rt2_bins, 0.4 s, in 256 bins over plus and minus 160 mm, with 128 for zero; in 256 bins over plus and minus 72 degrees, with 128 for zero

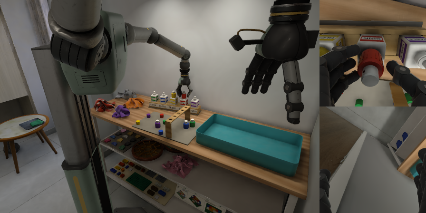R 516 -383 511, 0 0 -100, 0 100 0, 126, tips 0 -75 145, 23 74 147, 0 74 147, -23 74 147. L 457 638 138, -1 -1 -100, 87 -50 0, 46, tips 0 30 145, 23 -27 146, 0 -33 147, -23 -27 146. Base. Camera 289 -753 670, -2 91 -41, 100 0 -5

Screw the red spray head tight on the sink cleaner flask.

0 128 128 128 128 128 128 0 128 128 128 128 128 128 128 128 128 128 128 128 128 128 128 128 128 134 168 128 128 128 128 128 128 128 130 128 128 127 129 128 128 128
